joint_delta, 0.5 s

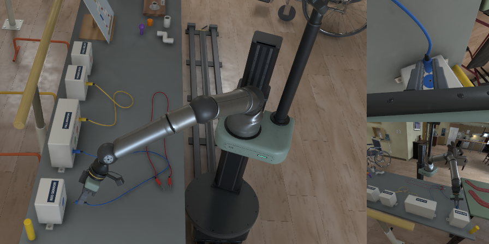R joints 22 58 -34 68 51 35 7, 641 -484 74, 42 -31 -85, 90 28 34, 13. Torso joints 500. Base. Camera 1485 14 1523, -68 -13 -72, -29 95 10

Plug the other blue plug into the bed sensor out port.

R521528495443493525517487 B500500500
